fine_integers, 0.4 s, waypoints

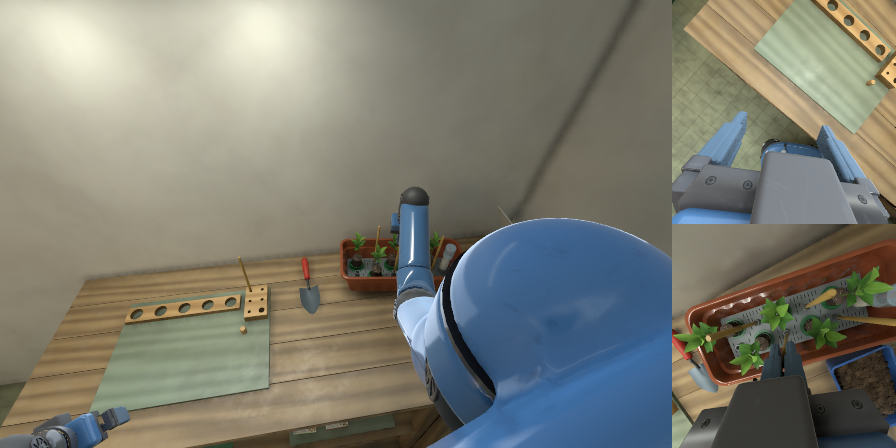R 494 -655 240, 18 -18 -97, -71 -71 0, 8. L 469 221 312, 42 0 -91, 0 -100 0, 94. Base. Camera 95 -52 956, 57 -46 -68, -62 -78 0
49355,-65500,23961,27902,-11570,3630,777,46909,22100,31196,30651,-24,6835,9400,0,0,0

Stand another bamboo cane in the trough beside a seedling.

49337,-65540,23363,27882,-11522,3662,0,46909,22115,31193,30651,-24,6835,9400,4,-38,-1
